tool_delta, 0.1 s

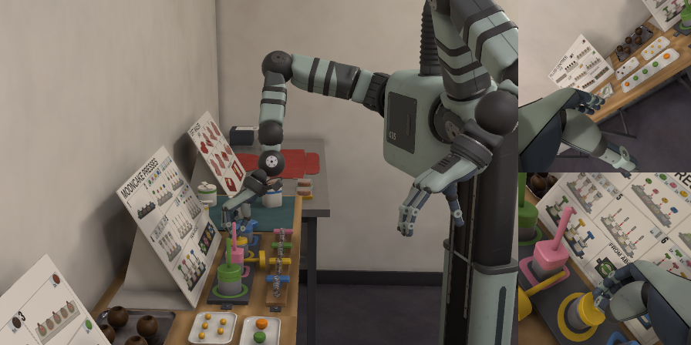R -66 567 1487, 1 97 -24, -98 -3 -18, 0, tips 14 37 99, 18 43 103, 4 39 100, -9 36 47. L 271 351 955, 0 100 0, 97 0 25, 81, tips 13 10 103, 18 -89 104, 3 -89 105, -11 -90 102. Base. Camera 625, 0 26 96, 100 2 0

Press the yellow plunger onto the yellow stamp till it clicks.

R500500500500500500508t498491505i501505502m501507505r501497508 L500500500500500500500 B500500500
